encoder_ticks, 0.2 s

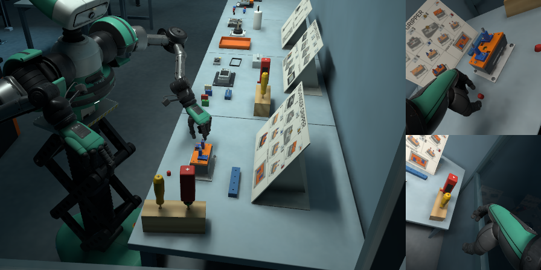R joints 137 101 -110 127 -99 80 -153, 398 -376 275, 0 0 -100, 100 1 0, 65, tips 15 6 124, 23 87 126, 6 87 125, -10 40 66, -21 39 59. L joints 66 68 -85 129 35 -58 61, 424 168 44, 1 0 -100, -97 24 -1, 19, tips 15 -23 124, 15 -70 125, 6 -43 74, -9 -40 67, -21 -39 60. Torso joints 298. Base. Camera 975 -943 883, -36 75 -55, 90 43 0
3609,3197,796,3494,919,2954,304,65,15,6,124,23,87,126,6,87,125,-10,40,66,-21,39,59,2796,2823,1078,3516,2451,1394,2739,19,15,-23,124,15,-70,125,6,-43,74,-9,-40,67,-21,-39,60,298,0,0,2048

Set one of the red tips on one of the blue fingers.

3609,3197,796,3495,919,2954,304,65,14,6,125,23,87,126,6,88,125,-10,40,66,-21,39,59,2769,2810,1068,3496,2411,1413,2755,19,15,-23,124,15,-70,125,6,-43,75,-9,-40,67,-21,-39,60,298,0,0,2048
